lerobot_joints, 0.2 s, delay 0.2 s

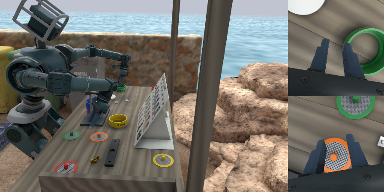R joints 101 40 -112 108 -70 98 -147, 342 -214 88, -43 -25 -87, -51 86 0, 35. L joints 88 76 -93 95 -82 97 -146, 379 434 80, -26 -7 -96, -26 97 0, 25. Torso joints 300. Base. Camera 645 -1167 613, -4 93 -37, 100 5 2
{"right_j1.pos": 101.0, "right_j2.pos": 40.4, "right_j3.pos": -112.5, "right_j4.pos": 108.4, "right_j5.pos": -69.9, "right_j6.pos": 97.5, "right_j7.pos": -146.5, "right_grip.pos": 32, "left_j1.pos": 87.5, "left_j2.pos": 76.1, "left_j3.pos": -93.2, "left_j4.pos": 94.6, "left_j5.pos": -82.3, "left_j6.pos": 97.4, "left_j7.pos": -146.2, "left_grip.pos": 22, "t1.pos": 300.2, "forward.pos": 0.0, "left.pos": 0.0, "turn_left.pos": 0.0}

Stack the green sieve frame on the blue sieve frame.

{"right_j1.pos": 101.1, "right_j2.pos": 40.4, "right_j3.pos": -112.5, "right_j4.pos": 108.4, "right_j5.pos": -69.9, "right_j6.pos": 97.5, "right_j7.pos": -146.5, "right_grip.pos": 32, "left_j1.pos": 86.0, "left_j2.pos": 76.7, "left_j3.pos": -93.2, "left_j4.pos": 89.1, "left_j5.pos": -83.7, "left_j6.pos": 96.3, "left_j7.pos": -152.2, "left_grip.pos": 22, "t1.pos": 300.2, "forward.pos": -0.1, "left.pos": 0.0, "turn_left.pos": 0.0}
